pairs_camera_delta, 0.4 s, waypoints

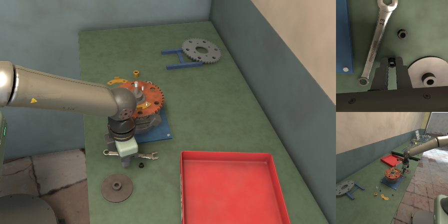R -121 134 900, -5 69 72, 39 68 -62, 11. Camera 777, 4 -69 -73

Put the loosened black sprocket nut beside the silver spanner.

position x=-1 y=+7 z=+7 rotation rx=+0.0 ry=+0.0 rz=-0.1 grip=-11
